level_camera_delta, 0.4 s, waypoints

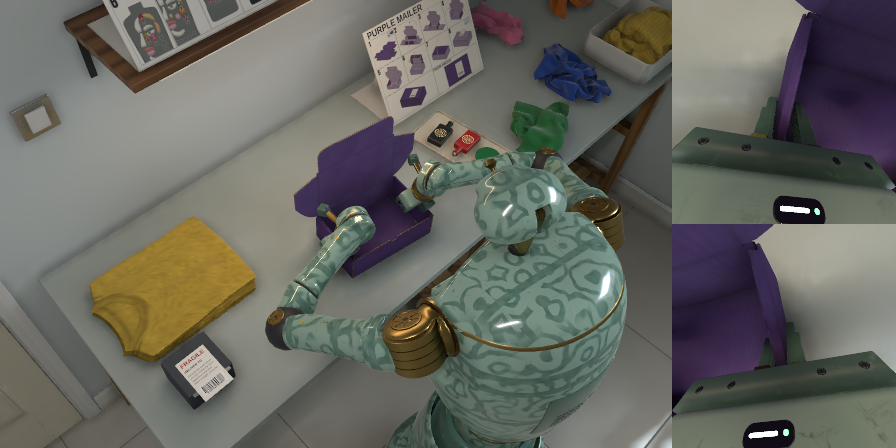R 200 1399 1110, -21 92 31, 83 0 56, 8. L 0 1397 968, -23 91 34, 82 0 57, 22. Base. Camera 1422, 0 80 60, 100 0 0

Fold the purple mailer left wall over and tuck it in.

R499503501502500502492 L498511499500500501499 B500500500
